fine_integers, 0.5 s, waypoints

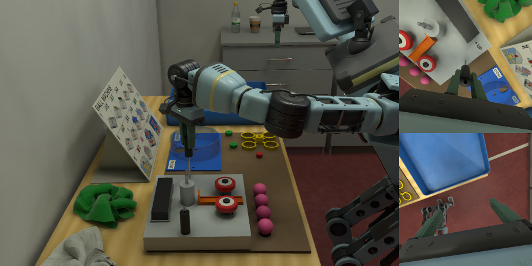R 380 -486 294, 0 0 -100, 0 -100 0, 110. L 637 279 175, -1 0 -100, 71 -70 0, 23. Base. Camera 413 1374 728, 15 -89 -42, -99 -16 -3
37982,-48612,29383,-31412,2,-7,11000,63692,27868,17525,-28979,-12078,74,2339,0,0,0

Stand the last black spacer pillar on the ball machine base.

37982,-48623,29378,-31413,3,-6,11000,63683,27863,16417,-28966,-12078,73,1753,1,14,0
